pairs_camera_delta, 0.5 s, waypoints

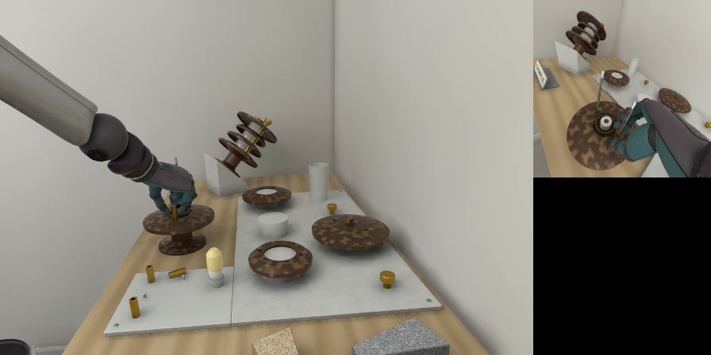R -200 64 765, -10 81 58, 83 -26 50, 14, tips 15 32 124, 24 62 126, 6 60 126, -10 43 56, -22 42 50. Base. Camera 1197, -5 -96 -28

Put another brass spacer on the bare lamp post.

position x=+0 y=-16 z=-4 grip=+2 thumb thumb_x=+0 thumb_y=+0 thumb_z=+0 index index_x=-1 index_y=+1 index_z=-1 middle middle_x=+0 middle_y=+2 middle_z=+0 ring ring_x=+0 ring_y=-2 ring_z=+8 little little_x=+0 little_y=-2 little_z=+6 | base forward=+0 left=+0 turn_left=+0.0
